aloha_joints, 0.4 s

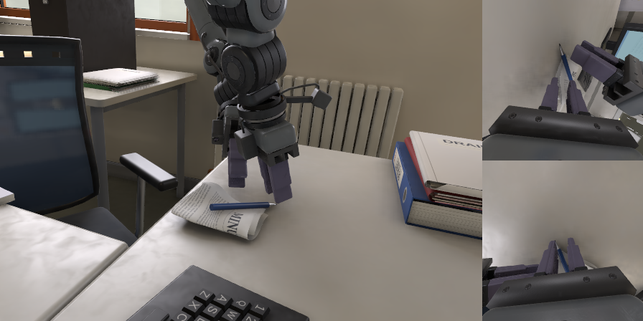R joints 73 7 -116 59 -40 -7 -67, 581 -23 41, 25 18 -95, 53 -85 -3, 22. L joints 54 29 -105 70 -3 18 -37, 509 9 40, 22 -82 -53, 14 -51 85, 20. Torso joints 470. Base. Camera 599 -557 291, -14 92 -36, 98 18 7
[0.936, 0.506, -1.826, 1.228, -0.051, 0.311, -0.648, 0.22, 1.268, 0.127, -2.024, 1.032, -0.704, -0.121, -1.174, 0.23, 0.470, 0.000, 0.000, 0.000]

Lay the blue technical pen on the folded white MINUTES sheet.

[0.917, 0.554, -1.802, 1.340, -0.027, 0.170, -0.622, 0.22, 1.275, 0.140, -2.092, 1.065, -0.571, -0.079, -1.289, 0.23, 0.469, 0.000, 0.000, 0.000]
